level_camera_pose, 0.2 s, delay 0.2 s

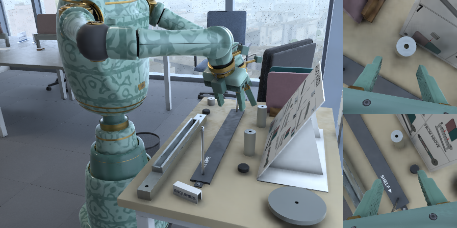R 157 337 875, 25 91 32, 78 1 -63, 58. L 293 447 1197, 42 91 -1, -5 1 -100, 58. Base. Camera 559, -2 38 92, 100 4 0
R539584469525591532578501437058 L573612549542591499495501400058 B500500500

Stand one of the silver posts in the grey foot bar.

L575614549
